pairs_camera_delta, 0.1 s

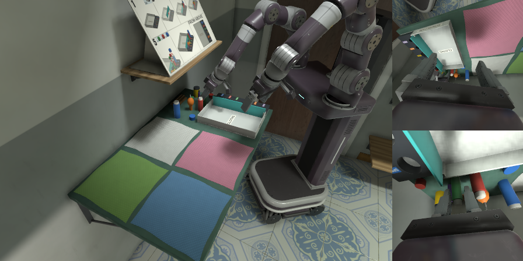R 44 -186 1225, -44 52 73, -46 57 -68, 32. L 225 -106 891, -21 53 82, -80 40 -46, 94. Base. Camera 704, -1 -77 -64

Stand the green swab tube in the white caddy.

R: position x=+0 y=+0 z=+0 grip=-2 | L: position x=+0 y=+0 z=+0 | base forward=+0 left=+0 turn_left=+0.0
